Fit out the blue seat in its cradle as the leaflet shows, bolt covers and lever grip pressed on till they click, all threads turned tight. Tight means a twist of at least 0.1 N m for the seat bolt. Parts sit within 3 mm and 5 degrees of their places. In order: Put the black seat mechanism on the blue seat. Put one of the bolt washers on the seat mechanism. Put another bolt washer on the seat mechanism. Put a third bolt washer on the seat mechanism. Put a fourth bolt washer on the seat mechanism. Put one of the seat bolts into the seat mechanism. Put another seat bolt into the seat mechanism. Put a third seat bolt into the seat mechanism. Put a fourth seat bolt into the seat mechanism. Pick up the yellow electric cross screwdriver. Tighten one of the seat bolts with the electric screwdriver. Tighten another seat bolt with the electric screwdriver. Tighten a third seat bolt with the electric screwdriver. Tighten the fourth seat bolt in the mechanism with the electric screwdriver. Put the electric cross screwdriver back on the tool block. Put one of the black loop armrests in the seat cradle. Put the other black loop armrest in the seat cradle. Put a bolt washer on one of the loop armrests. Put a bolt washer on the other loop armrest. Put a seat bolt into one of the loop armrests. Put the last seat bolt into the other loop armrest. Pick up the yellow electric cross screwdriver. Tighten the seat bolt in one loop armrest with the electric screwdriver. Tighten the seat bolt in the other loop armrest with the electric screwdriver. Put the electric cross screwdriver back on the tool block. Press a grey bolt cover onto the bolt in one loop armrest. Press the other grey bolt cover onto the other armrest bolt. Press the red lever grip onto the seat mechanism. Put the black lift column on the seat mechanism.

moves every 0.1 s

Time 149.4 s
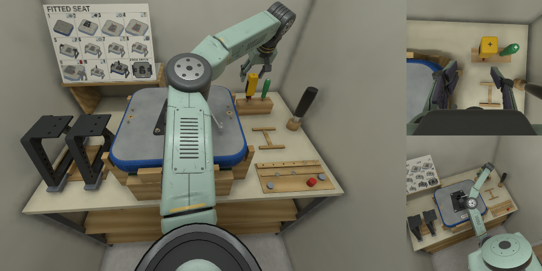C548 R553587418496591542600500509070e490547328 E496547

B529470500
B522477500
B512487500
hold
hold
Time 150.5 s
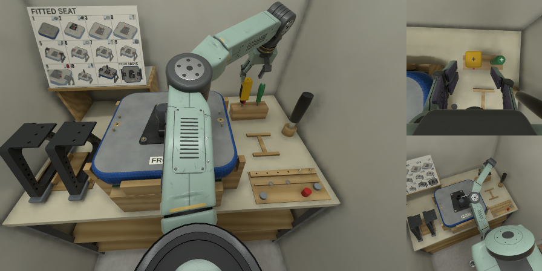C548 R553587418496591542600500509070e493548330 E496547

R499519509
R498525512500501500500
R498529514
R498529514501501500500
R498526512
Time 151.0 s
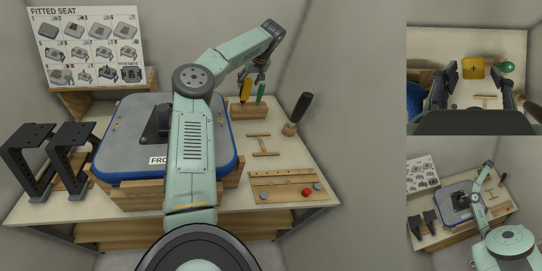C548 R552600424496591542600500508070e494554332 E496547

R498523510
R499517508
R500512506
R500506503
hold
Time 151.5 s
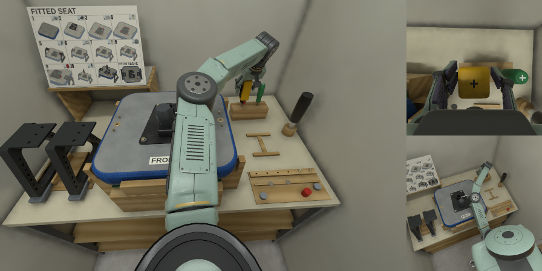C548 R552608428496591542600500508070e496559334 E496547

hold
hold
R500500500500500500460
R500500500500500500460
R500500500500500500460
